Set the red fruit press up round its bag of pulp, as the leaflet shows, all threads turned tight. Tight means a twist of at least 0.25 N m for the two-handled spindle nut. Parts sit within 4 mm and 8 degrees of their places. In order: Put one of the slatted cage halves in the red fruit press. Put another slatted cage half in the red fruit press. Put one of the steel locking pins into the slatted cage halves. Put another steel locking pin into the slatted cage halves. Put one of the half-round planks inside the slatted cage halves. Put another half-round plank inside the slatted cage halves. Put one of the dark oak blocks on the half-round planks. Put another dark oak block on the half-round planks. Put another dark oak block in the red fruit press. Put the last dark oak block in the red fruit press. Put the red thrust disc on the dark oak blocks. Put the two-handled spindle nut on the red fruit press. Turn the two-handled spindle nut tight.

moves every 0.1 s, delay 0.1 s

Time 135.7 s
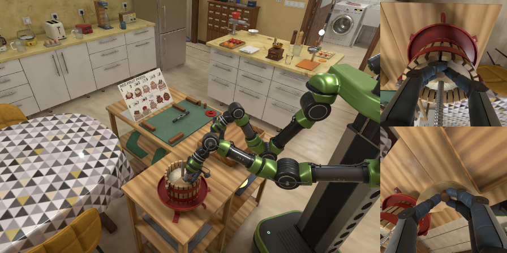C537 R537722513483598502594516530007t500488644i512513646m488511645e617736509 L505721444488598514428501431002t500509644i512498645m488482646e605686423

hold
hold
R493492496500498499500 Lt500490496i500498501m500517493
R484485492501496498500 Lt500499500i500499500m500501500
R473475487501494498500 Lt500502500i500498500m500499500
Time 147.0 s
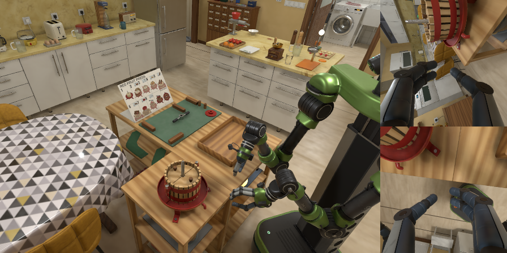C537 R565724455488599496549509586023t500479645i512520646m488520646e627740491 L554718411408536514534592482025t500522646i512480647m488480646e662741400

R508521448504497488500 L522509485520489497500
R503518454503498491500 L518507486520489497500
R502515463501498495500 L515506488519490498500
R501509478 L511503492513493499500
R501504490
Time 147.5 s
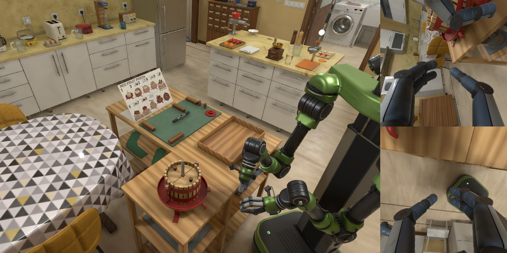C537 R567732436500600501547499589023t500479645i512520646m488520646e626738484 L562721405407536510538591515025t500522646i512480647m488480646e671743397

hold
hold
hold
R501499501
hold
R501499502
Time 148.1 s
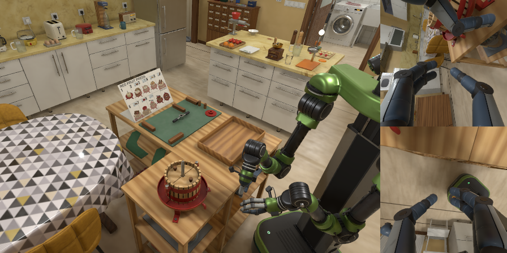C537 R567732435500600500546500589023t500479645i512520646m488520646e626738484 L562721405407536510538591516025t500522646i512480647m488480646e671743397

hold
R501500502
hold
hold
hold
R501501496 L506502496507496499500
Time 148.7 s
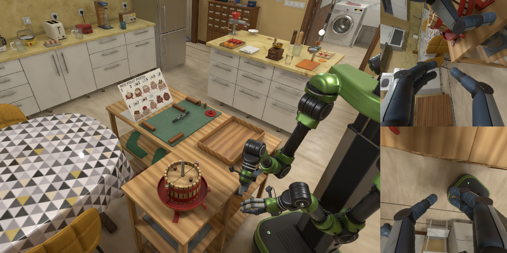C537 R567732436500600500546500589023t500479645i512520646m488520646e626738484 L562721405407536510538591516025t500522646i512480647m488480646e671743397

R501502492 L511504491514492498500
R501502492 L514505487519489497500
L515505487520488496500
L515504487519488495500
L515505488519488494500
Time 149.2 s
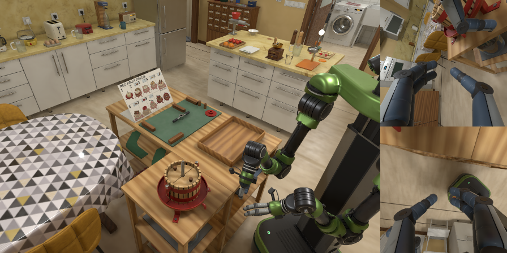C537 R567733434500600500546500589023t500479645i512520646m488520646e626738483 L567723401408538506537583541025t500522646i512480647m488480646e677744396

L514505488519488494500
L514504488519488494500
L514504488518488493500
L513504489518488493500
L512504489517487493500
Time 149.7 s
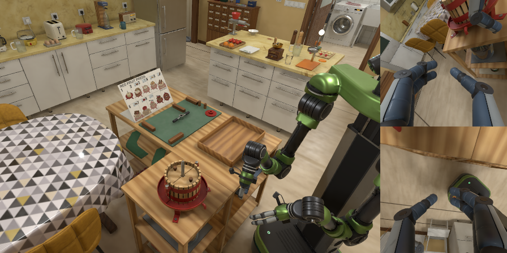C537 R567733434500600500546500589023t500479645i512520646m488520646e626738483 L573725395412547502535563569025t500522646i512480647m488480646e681744395

L512504489517487492500
L512503490517486492500
L512503491517486492500
L511503491516485493500
L511503491516485493500
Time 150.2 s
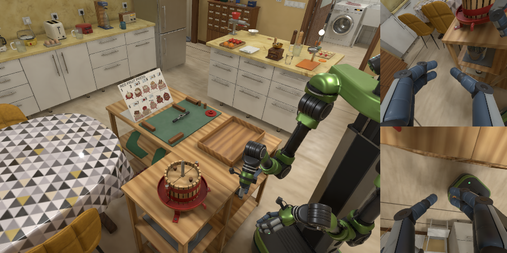C537 R567733434500600500546500589023t500479645i512520646m488520646e626738483 L578728390418557497524538589025t500522646i512480647m488480646e683744395

L511503491516485493500
L510503491516485494500
L510503491515485494500
L510503491515484494500
L511503491515483493500
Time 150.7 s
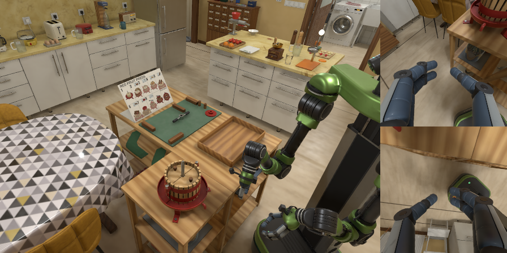C537 R567733434500600500546500589023t500479645i512520646m488520646e626738483 L583729386426566494504514599025t500522646i512480647m488480646e686745396

L510503491515483494500
L510503491514483494500
L510503491513483494500
L510503492513482494500
L510503491513482494500
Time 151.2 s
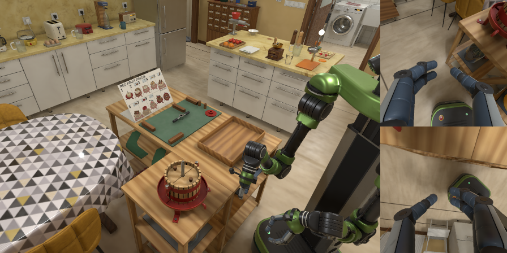C537 R567733434500600500546500589023t500479645i512520646m488520646e626738483 L587731382435575492479492597025t500522646i512480647m488480646e689745397

L510502491513481495500
L510502491512482494500
L510503492512482493500
L509503492511483491500
L507502494510484488500
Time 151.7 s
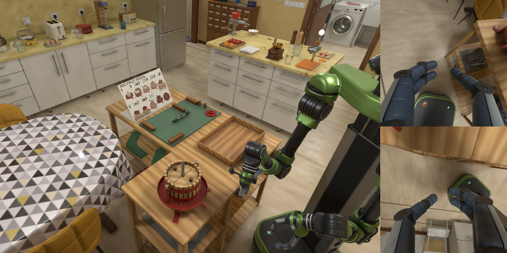C537 R567733434500600500546500589023t500479645i512520646m488520646e626738483 L591733377445583490451478584025t500522646i512480647m488480646e690745398

L506501494509485486500
L505501494509486484500
L506501494508486484500
L505501494507487485500
L505500495506488487500
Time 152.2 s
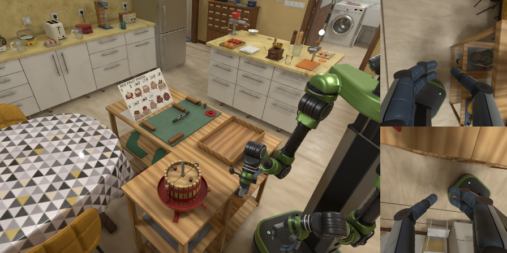C537 R567733434500600500546500589023t500479645i512520646m488520646e626738483 L594734374467594493429481568025t500522646i512480647m488480646e681744393

L504500496505490489500
L504500497504492491500
L503500499502495494500
L502500499501497496500
hold
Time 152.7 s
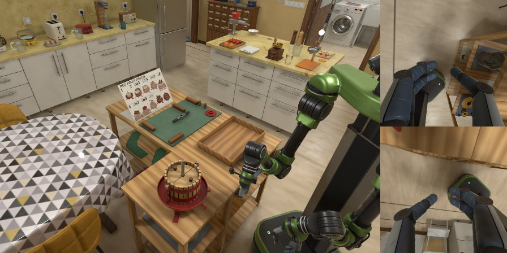C537 R567733434500600500546500589023t500479645i512520646m488520646e626738483 L596735373482598496418488556025t500522646i512480647m488480646e675743391

hold
hold
hold
B496498500
B489494500
B480490501
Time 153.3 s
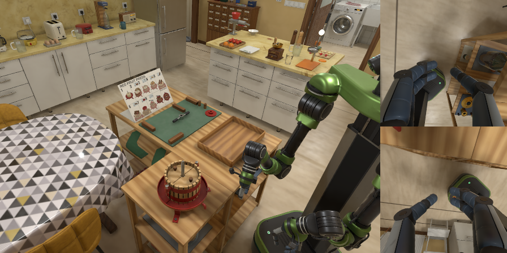C537 R567733434500600500546500589023t500479645i512520646m488520646e628738485 L596735373484599496418489556025t500522646i512480647m488480646e676743392

B472487501
B465483501
B459479501
B453476501
B448474501
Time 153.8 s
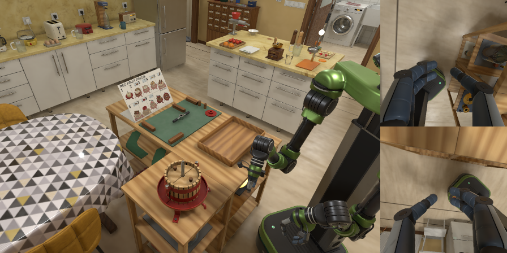C537 R582733447500600500546500589023t500479645i512520646m488520646e643738499 L611735386484599496418489556025t500522646i512480647m488480646e692743407

B443472501
B439470501
B437468501
B436468502
B436468502
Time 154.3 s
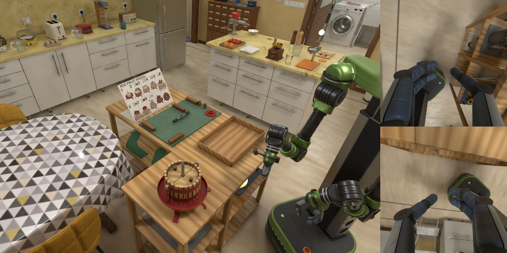C537 R607733472500600500546500589023t500479645i512520646m488520646e669738524 L637735411483599496417489555025t500522646i512480647m488480646e718743432

B437468501
B439469501
B442471501
B445473501
B450475501
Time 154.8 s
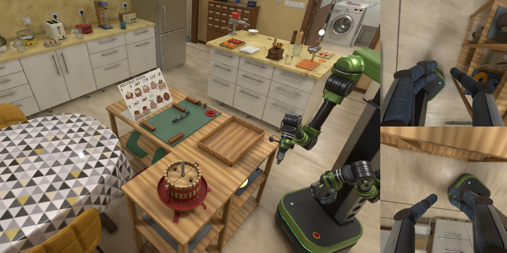C537 R633733497500600500545500589023t500479645i512520646m488520646e694738549 L663735436483599495417489555025t500522646i512480647m488480646e744743457

B456478501
L500500500 B462481501
B469485501
B477489501
B485493501
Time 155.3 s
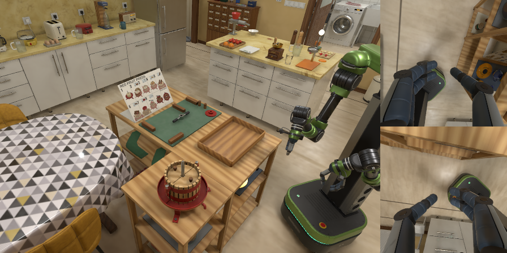C537 R650733513500600500545500589023t500479645i512520646m488520646e709738563 L680735452483599495417489555025t500522646i512480647m488480646e759743472

B493496500
B499495499
B501489497
B500480495
B500470492
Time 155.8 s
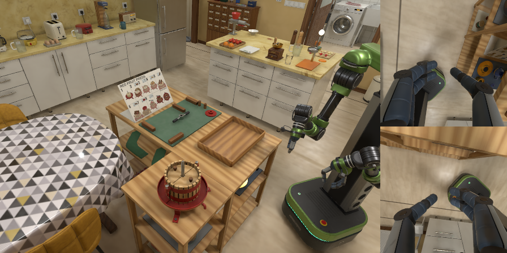C537 R650733517500600500545500589023t500479645i512520646m488520646e709738569 L680735456484599496417488555025t500522646i512480647m488480646e758743477

B499461489
B499453487
B499447486
B500441484
B499436482
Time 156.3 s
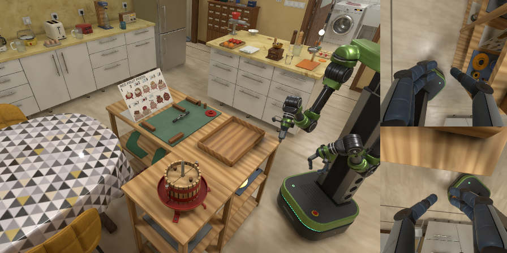C537 R643733546500600500549500587023t500479645i512520646m488520646e703738597 L670735484483599496420489559025t500522646i512480647m488480646e748743503

B499433481
B499430481
B499429481
B499429481
B499430481
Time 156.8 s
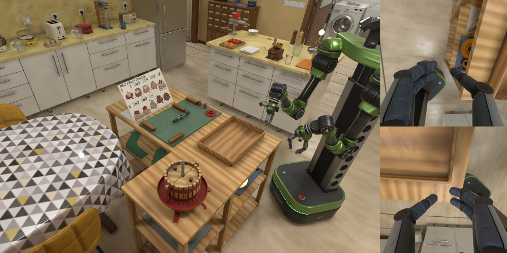C537 R633733590500600500555500583023t500479645i512520646m488520646e697738637 L656735527483599497424489564025t500522646i512480647m488480646e735743540

B499433482
B499437483
B499443484
B499449486
B499456488
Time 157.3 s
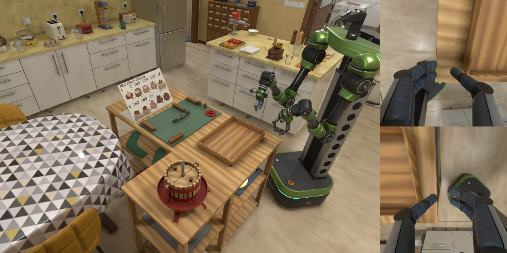C537 R627733632500600500560500580023t500479645i512520646m488520646e694738673 L646735567483599498428489569025t500522646i512480647m488480646e726743574

B500463490
B500472492
B500482495
B500491497
hold
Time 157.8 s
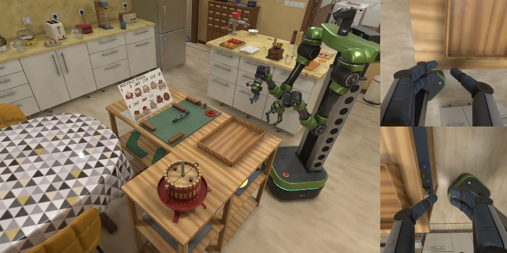C537 R625733651500600499563500578023t500479645i512520646m488520646e693738688 L642735586483599499430489571025t500522646i512480647m488480646e723743587

hold
hold
hold
hold
B501499500
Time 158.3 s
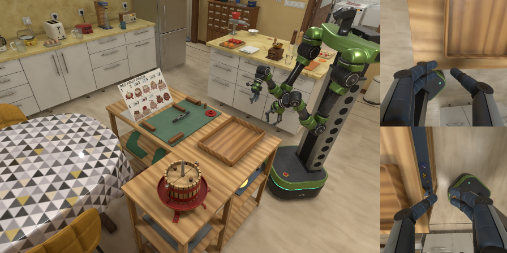C537 R625733651500600500563500578023t500479645i512520646m488520646e693738688 L642735585483599499430489571025t500522646i512480647m488480646e723743587

B505495499
B511489498
B519482497
B526475497
B533468496
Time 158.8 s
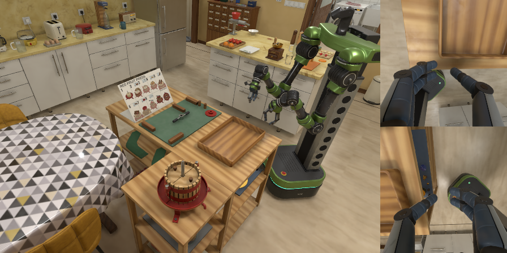C537 R620733656500600500563500577023t500479645i512520646m488520646e685738694 L636735590483598499431488571025t500522646i512480647m488480646e714743594

B538463495
B543459493
B546456493
B548453493
B550451493
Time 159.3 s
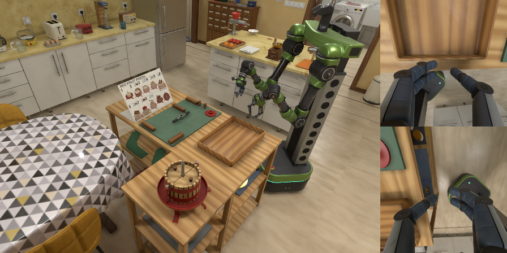C537 R598733675500600500565500576023t500479645i512520646m488520646e667738711 L613735609483599500432489573025t500522646i512480647m488480646e694743610

B550451493
B549452493
B547455493
B544458493
B540462494
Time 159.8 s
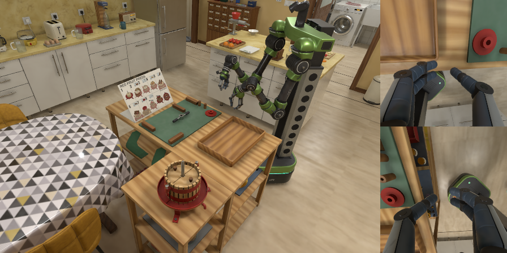C537 R568733705500600500567500574023t500479645i512520646m488520646e636738740 L581735638483599500434489575025t500522646i512480647m488480646e659743638

B534466495
B528472496
B522479497
B515486498
B507493499
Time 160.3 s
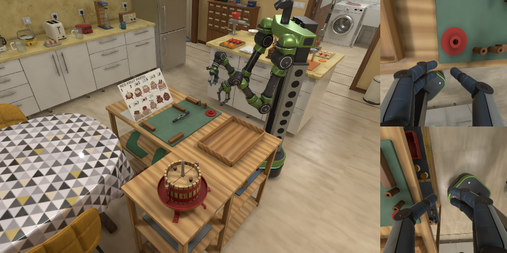C537 R552733722500600500568500573023t500479645i512520646m488520646e622738754 L564735655483599500436489576025t500522646i512480647m488480646e644743652

hold
hold
hold
hold
hold
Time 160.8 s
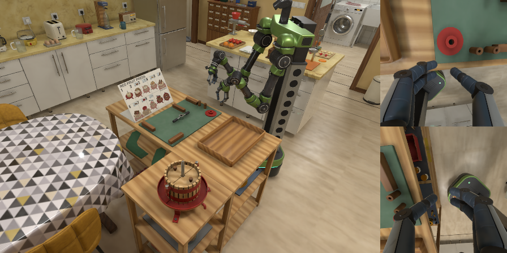C537 R551733722500600500568500573023t500479645i512520646m488520646e621738754 L563735655483599500436489576025t500522646i512480647m488480646e643743652

hold
hold
hold
hold
hold
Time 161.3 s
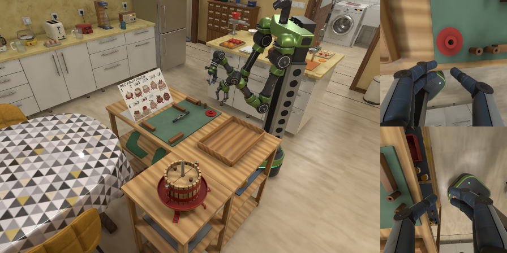C537 R551733722500600500568500573023t500479645i512520646m488520646e621738754 L563735655483599500436489576025t500522646i512480647m488480646e643743652

R492501496t500498500i500502500m500502500 L494500493t500501500i500499500m500499500
R482503491t500490500i500510500m500510500 L486501484499499500500t500510500i500490500m500490500
R471506485t500482500i500518500m500517500 L476502474498499501500t500517500i500483500m500483500
R463508481t500485500 L469503467497498501500
R456509478 L464504461496498501500
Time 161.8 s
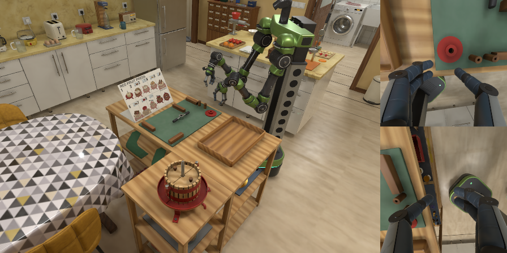C537 R542735718500600500568500573052t500465646i512534647m488533646e616735752 L556736648483598498435490575052t500535646i512466647m488466647e638742650

R451510475500499501500i500504500m500504500 L461504457496497501500
R448510474 L459504456495498502500
R448510474 L458504455496498502500
R450510475 L458504455495498502500
R454509477 L458503455496497502500
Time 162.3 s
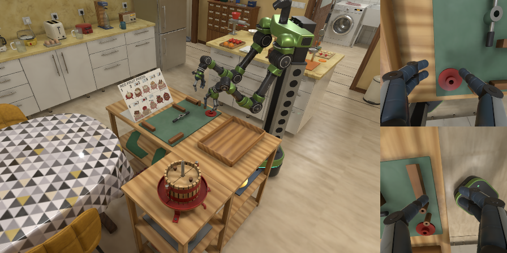C537 R519740706501600501568499574058t500462646i512537647m488537646e602726745 L537738628482598492432493573058t500538646i512463647m488463646e624737642

R461508481 L459503456495497502500
R468506485 L459503456496497502500
R477504489 L459504455495498502500
R485502493499499501500 L458504455496498502500
R493501497 L458504456495498502500
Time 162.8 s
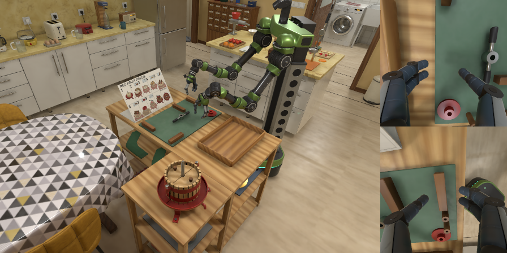C537 R505743699500600500567499574058t500462646i512537647m488537646e593718741 L518740608480597486430496571058t500538646i512463647m488463646e610729633

L458503456496498503500
R500499501 L458503456495498503500
L458503456495497503500
L460503458
L463503461496498502500
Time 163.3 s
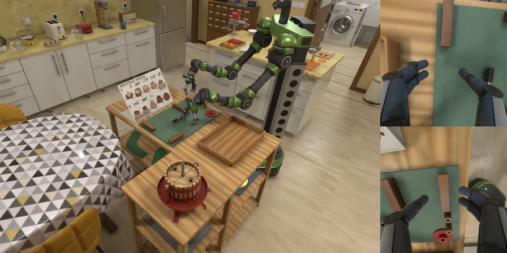C537 R504743699500600500567500574058t500462646i512537647m488537646e592717741 L498743587479595479427499569058t500538646i512463647m488463646e597715624

L468502466496498502500
L474501473
L481500481498499502500
L488500488
hold
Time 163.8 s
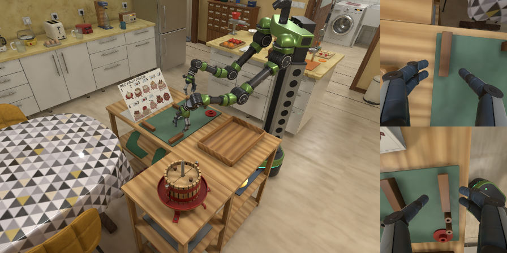C537 R504743699500600500567500574058t500462646i512537647m488537646e592717741 L487744575478594475426500567058t500538646i512463647m488463646e589702617

L499499499499500501500
hold
hold
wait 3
L500498502
hold
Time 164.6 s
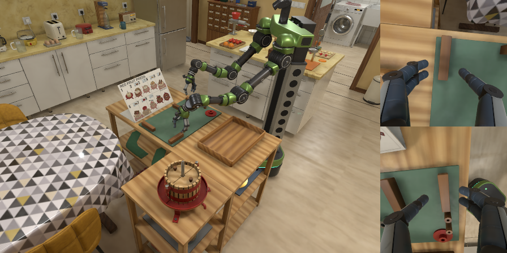C537 R504743699500600500567500574058t500462646i512537647m488537646e592717741 L486744575477594475426500567058t500538646i512463647m488463646e589702617

hold
hold
R501509501t500504500i500496500m500496500 L501508502t500496500i500504500m500504500
R501519500t500505500i500495500m500495500 L501518502t500495500i500505500m500505500
R501526500t500505500i500495500 L501525503t500495500i500505500m500505500
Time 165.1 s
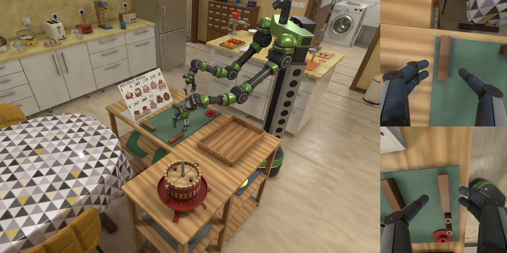C537 R504746699500600500567500574053t500464646i512535647m488535646e593718741 L486747575477594475426500567053t500536646i512465647m488465647e589702618

R501526500t500505500i500495500m500495500 L500525502t500495500i500505500m500505500
R501524501t500505500i500495500m500495500 L500523502t500494500i500505500m500505500
R501521501t500505500i500495500m500495500 L501520501t500494500i500505500m500505500
R501516501t500505500i500495500m500495500 L501514501t500494500i500505500m500505500
R501510501t500505500i500495500m500495500 L502509501t500494500i500505500m500505500
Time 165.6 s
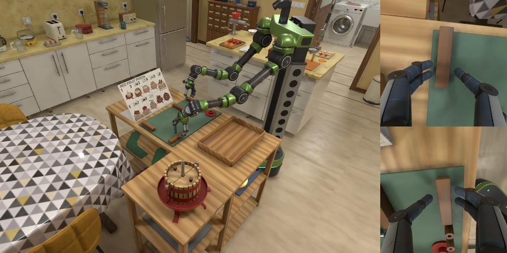C537 R504756699500600500567500574039t500472646i512528647m488528646e595720742 L486757575477594475426500567038t500528646i512472647m488472647e589702618

R501505501t500505500i500495500m500495500 L502504501t500494500i500505500m500505500
R501502501t500505500i500495500m500495500 Lt500494500i500505500m500505500
Rt500505500i500495500m500495500 Lt500494500i500505500m500505500
Rt500505500i500495500m500495500 Lt500494500i500505500m500505500
Rt500505500i500495500m500495500 Lt500499499i500502500m500501500
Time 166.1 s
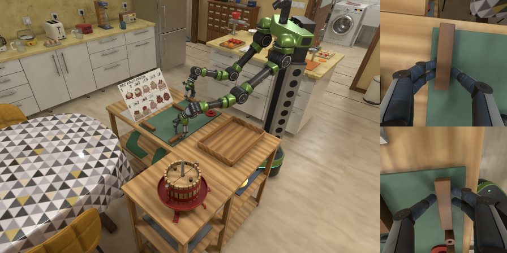C537 R504758699500600500567500574026t500478646i512522647m488521647e595720742 L486758575477594475426500567025t500520646i512478647m488478647e589702618

Rt500505498i500496499m500497499 L501499501t500489496i500508498m500507498
Rt500515494i500489496m500489496 Lt500479490i500515494m500515494
Rt500524488i500481492m500481492 Lt500472485i500521491m500522491
Rt500526487i500479491m500479491 Lt500474487
R501497501i500478491m500478491 L501496501i500522492
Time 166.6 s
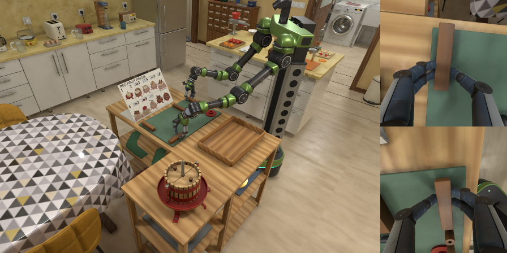C537 R504758699500600500567500574022t500482644i512520646m488520646e595720742 L486758575477594475426500567021t500517644i512479646m488479646e589702618

R501488501 L502488502i500522491
R502477501 L502477502
R505465503 L505465505
R512458505500500501500 L509459510500500499500
R525460512499500502500 L519462522502500499500
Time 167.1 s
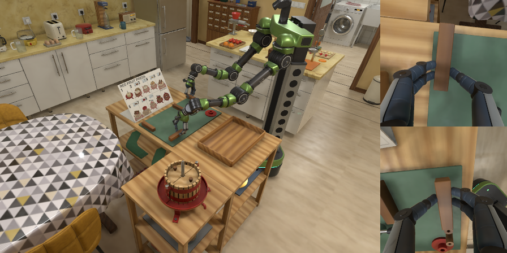C537 R506748699499600500567501574022t500482644i512520646m488520646e595720742 L487749576477594475426500567021t500517644i512479646m488479646e590704619

R539466518498500504500 L528468534504500499500
R550472523498500504500 L536476542505500499500
R554474524498500505500 L539478545505500499500
R556476525498500505500 L540481546505500498500
R555477525498500504500 L539482547505500498500
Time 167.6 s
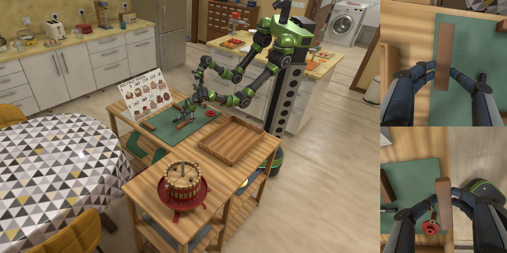C537 R525735708491600497566508574022t500482644i512520646m488520646e608731748 L501737593478596481426496567021t500517644i512479646m488479646e599718626

R553478524498500504500 L539482547505500498500
R550479522498500504500 L539481547505500498500
R544482519498500503500 L539481547506500498500
R536485516499500502500 L539481547506500498500
R526489512499500501500 L539482547506500498500
